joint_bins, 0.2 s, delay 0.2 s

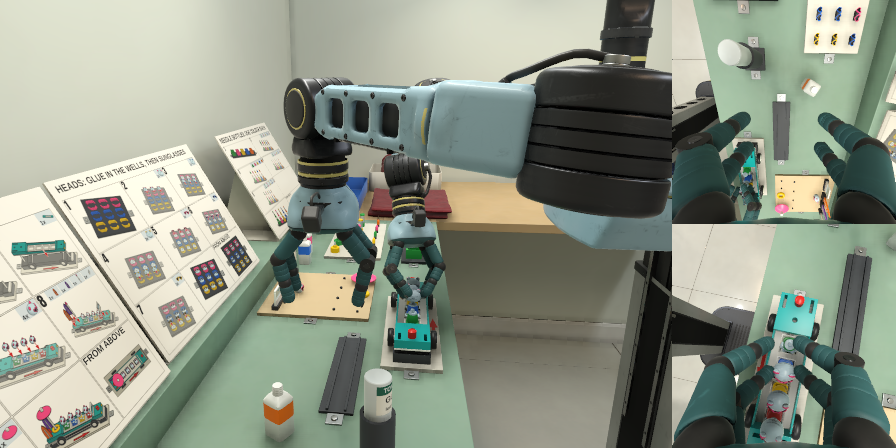R joints 99 36 -115 121 -81 43 -117, 340 6 95, -11 46 -88, 97 23 0, 18, tips 18 -17 131, 19 17 131, -19 18 131, -19 -18 131. L joints 103 61 -98 109 -83 92 48, 453 259 202, 0 0 -100, 100 2 0, 69, tips 19 43 131, 19 -43 131, -19 -43 131, -19 43 131. Torso joints 670. Base. Camera 345 814 450, 16 -95 -28, -99 -16 -1

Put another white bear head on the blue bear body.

128 128 128 128 128 128 128 40 128 128 128 128 128 128 128 127 127 128 128 128 128 128 128 128 128 128 128 159 128 128 128 128 128 128 128 128 128 128 128 128 128 128 128 128
